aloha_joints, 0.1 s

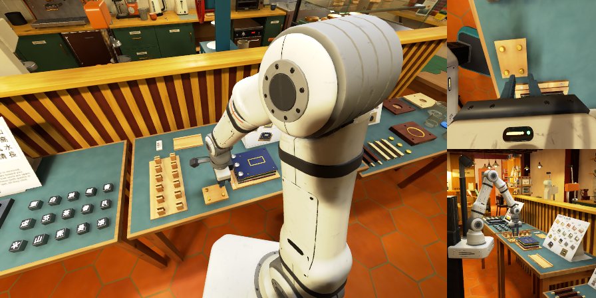R joints -38 17 132 -1 31 103, 356 231 59, 1 0 -100, 90 43 0, 26. Torso joints 466. Base. Head 9 49. Camera 1 162 667, 65 10 -75, 16 -99 0
[-0.665, 0.293, 2.309, -0.011, 0.536, 1.800, 0.23, 0.466, 0.000, 0.000, 0.000, 0.156, 0.855]

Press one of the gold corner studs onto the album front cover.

[-0.662, 0.341, 2.320, -0.011, 0.477, 1.799, 0.23, 0.466, 0.000, 0.000, 0.000, 0.155, 0.855]
